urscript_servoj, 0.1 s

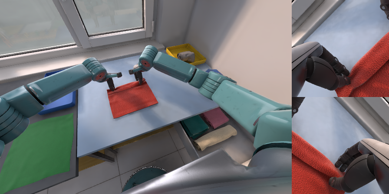R joints 71 27 -58 84 39 -76 44, 644 -142 739, -12 4 -99, 99 6 -12, 24, tips 15 27 124, 21 67 125, 4 67 125. L joints 90 11 -90 69 51 -65 65, 652 22 729, -13 -5 -99, -99 4 13, 0, tips 16 -36 125, 22 -49 125, 5 -49 125. Torso joints 164. Base. Head -20 54. Camera 202 -25 1205, 55 -20 -81, -34 -94 0
servoj([1.2320, 0.4635, -1.0058, 1.4715, 0.6755, -1.3237, 0.7727]) # right
rq_move(190) # right
set_thumb([0.015, 0.027, 0.124]) # right
set_index([0.021, 0.067, 0.125]) # right
set_middle([0.004, 0.067, 0.125]) # right
servoj([1.5730, 0.1929, -1.5667, 1.1992, 0.8954, -1.1286, 1.1292]) # left
rq_move(255) # left
set_thumb([0.016, -0.036, 0.125]) # left
set_index([0.022, -0.049, 0.125]) # left
set_middle([0.005, -0.049, 0.125]) # left
set_torso([0.164])
set_base([0.000, 0.000, 0.0000])
set_head([-0.3507, 0.9508])

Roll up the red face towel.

servoj([1.2355, 0.4653, -1.0032, 1.4793, 0.6788, -1.3323, 0.7746]) # right
set_index([0.021, 0.066, 0.125]) # right
servoj([1.5718, 0.1921, -1.5676, 1.1981, 0.8941, -1.1272, 1.1298]) # left
set_thumb([0.016, -0.054, 0.118]) # left
set_index([0.020, -0.038, 0.121]) # left
set_middle([0.005, -0.045, 0.123]) # left
set_base([0.000, 0.000, -0.0004])
